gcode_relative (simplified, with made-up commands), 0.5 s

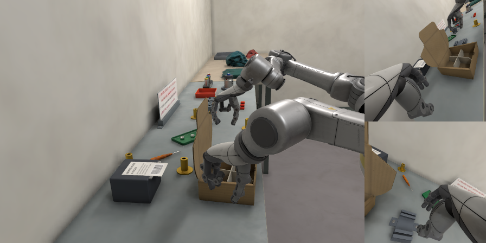R 591 -99 126, 3 5 -100, 98 -18 2, 44, tips 14 21 134, 25 80 135, 7 81 135, -11 43 71. L 513 399 147, 11 -9 -99, -82 56 -14, 45, tips 14 -20 134, 25 -81 135, 7 -81 135, -11 -43 72. Base. Camera 419 958 509, 29 -90 -33, -96 -29 -7

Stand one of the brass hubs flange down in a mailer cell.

T1 G91 G1 X55.3 Y-101.8 Z-0.5 A-5.6 B2.6 C-8.6 S44.4
T2 G91 G1 X4.0 Y44.0 Z7.2 A-1.4 B-1.9 C9.4 S44.6
